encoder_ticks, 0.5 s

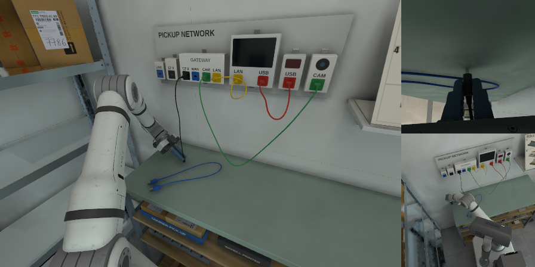R joints -38 50 86 139 -82 -39, 558 202 31, 5 -78 -62, 99 10 -4, 11. Torso joints 469. Base. Camera 44 -264 549, 72 50 -49, 55 -83 -4
1619,2614,3027,3632,1117,1605,11,469,0,0,2048

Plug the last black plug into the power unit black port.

1609,2572,3054,3634,1115,1626,0,470,0,0,2048
